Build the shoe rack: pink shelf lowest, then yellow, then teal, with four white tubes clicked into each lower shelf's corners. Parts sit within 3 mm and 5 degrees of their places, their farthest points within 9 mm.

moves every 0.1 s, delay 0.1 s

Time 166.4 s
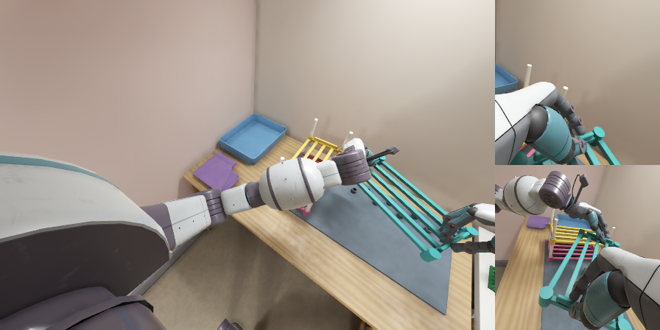C548 R635622295476597491465500594003t522546653i531569655m506570654e653561165 L614624369578562506508500400004t522455654i531430655m506432654e468635325

R455486529500513500500 L488484541500513500500e473473534
R455486530501512500500 L487485541500513499500t501469488e474472533
R455486531501512501500 L486486540500513499500e474471531
R454487532500512501500 L486487539500513500500e476471529
R454486532500512500500 L487485539501512500500e479468528
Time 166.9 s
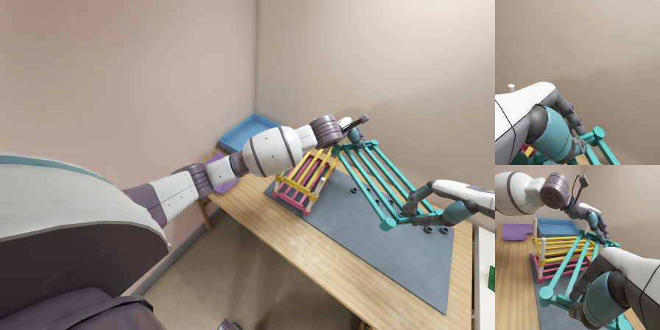C548 R613615310474597497486500599003t522547652i531569655m506570654e654561174 L609618387578562489486499401004t522456654i531430654m506432654e456623341

R454487533500511500500 L487486538500512500500
R455487533500511500500e501507546 L486486537500512499500
R455487534500512500500e499507551 L486486537500512499500
R454486535500512500500e497508555 L487486536500512499500
R454487536500512500500e493510559 L487485536500513500500
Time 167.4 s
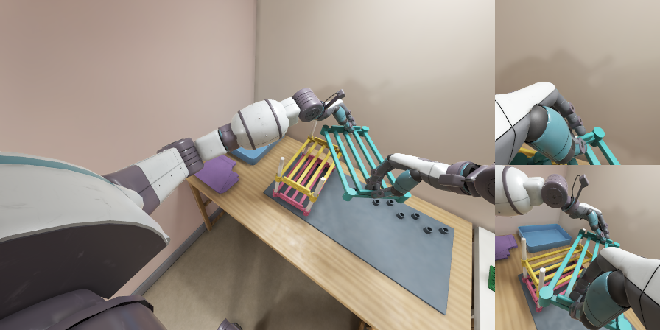C548 R591609328474597502507500600003t522547652i531569655m506570654e655565195 L603612403574562473466500406004t522456654i531431654m506432654e448608353

R454487536500512500500e490509562 L486486535500513500500
R454487537500512500500e486507564 L487485534500512499500
R453488537500512500500e482507567 L488487532500512499500
R453488538500513500500e477506569 L490487531500514500500
R453490538500515500500e472504570 L493489527501516500500
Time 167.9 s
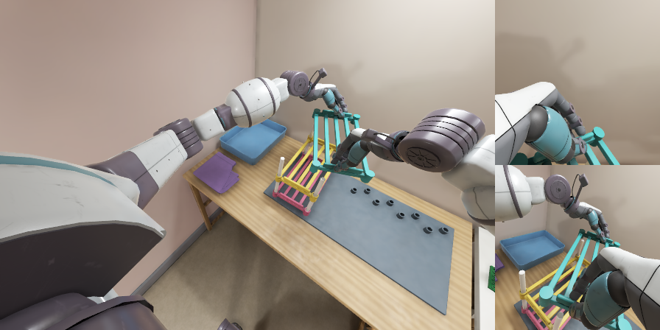C548 R567602349475597508530500595003t522547652i531569655m506570654e648570233 L597605420565562456445499417004t522456654i531431654m506432654e450593362

R453492537500517500500e467503570 L497490523501517499500
R454494537500517499500e463502568 L497493520500517499500
R455496538500514499500e460502564 L493496522500514500500
R458502538500511500500e460503555 L489501524500512500500
R462511535500510500500e462507545 L488510522500510500500
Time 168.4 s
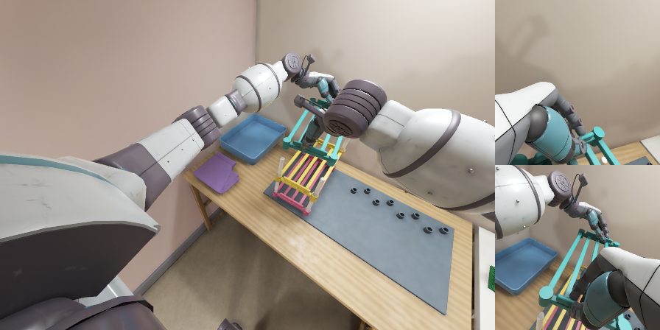C548 R546601369478597513554500584003t522547652i531569655m506570654e630571264 L593603430552561441425499434004t522456654i531431654m506433654e465585365

R471517526501508500500e469510532 L492516515500508499500
R482518514501506500500 L498517506501506500500
R492513504500504500500 L503512500501504500500
L504504499
R497500498
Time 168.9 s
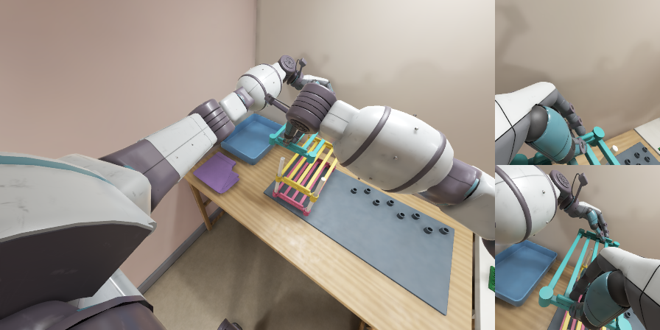C548 R539607376480597516562500579003t522547652i531569655m506570654e620575273 L591609433547561436420500441004t522456654i531431654m506433654e473582364

hold
R496500499
R498500498 L501500500
R503500490 L506500492
R508501480 L511501482
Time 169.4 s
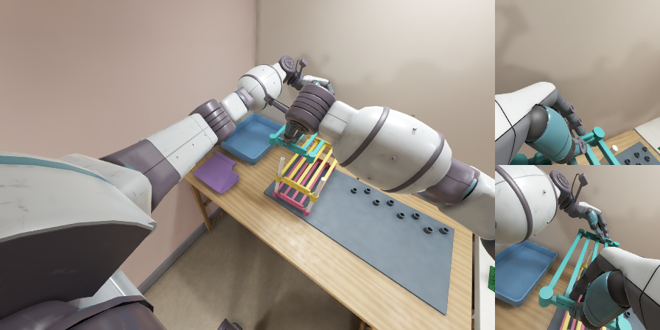C548 R539608376481597516562500579003t522547652i531569655m506570654e620575273 L591609433547561436419500441004t522456654i531431654m506433654e474582364

R513501470e519503477 L516502472
R515502465e522502473 L518502468
R513502469e520502475 L516503471
R509505476e514504481 L512504479
R505506486e508504487 L507506489
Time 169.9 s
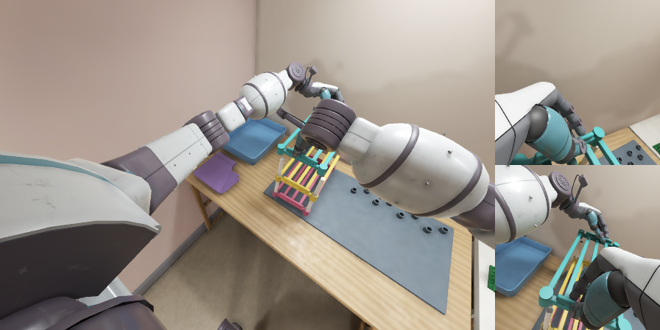C548 R546609364480597516562499579003t522547652i531569655m506570654e628576264 L598611420546562437419500441004t522456654i531431654m506433654e469590363

R502508492t504525490e505504492 L504507495
R499509496e502504496 L502510499
R498511497 L501511500500501500500
R498511498 L501511501
R498512498 L501512501
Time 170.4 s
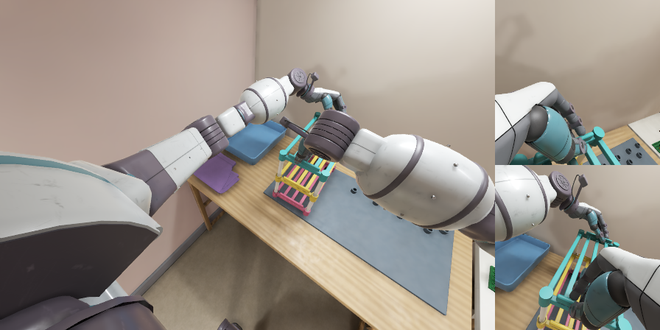C548 R547614361481597516562499579003t522547652i531569655m506570654e631579259 L599616417546562436419500441004t522456654i531431654m506433654e469593361

R498510499 L501510501
Lt500468487m501507497
hold
R498502499
L501502502
R499502499t502513496i499489496m500495498 Lt499484495i499509497m500504499
R500501500500500500500t500499500i500499500m500499500 L500501500t499500500i499500500m499500500
Ri500501500m500501500 L500500500t500501500i500499500m500499500
